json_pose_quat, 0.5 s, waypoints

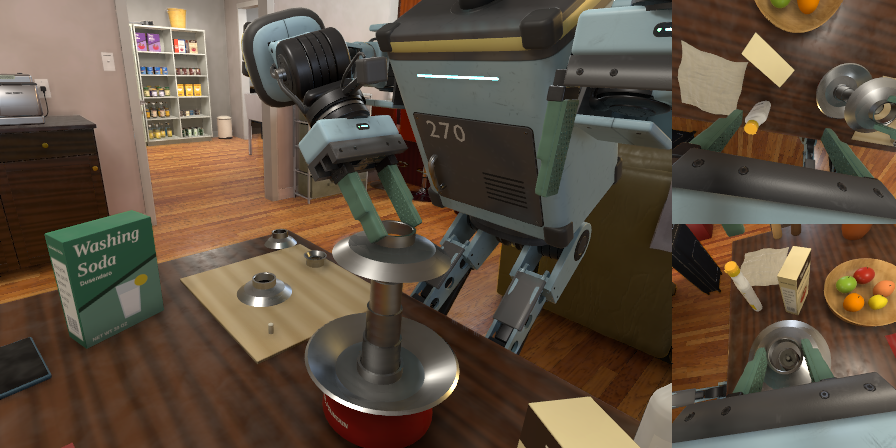R 498 190 253, -5 66 -75, 100 9 0, 48. L 464 386 327, 0 0 -100, 0 -100 0, 110. Camera 798 474 407, -57 -74 -36, -79 61 3
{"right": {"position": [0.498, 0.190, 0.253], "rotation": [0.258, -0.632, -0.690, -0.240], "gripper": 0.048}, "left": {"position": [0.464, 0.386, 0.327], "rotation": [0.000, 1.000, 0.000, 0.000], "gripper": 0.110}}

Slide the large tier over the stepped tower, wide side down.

{"right": {"position": [0.500, 0.188, 0.179], "rotation": [0.259, -0.632, -0.690, -0.240], "gripper": 0.036}}
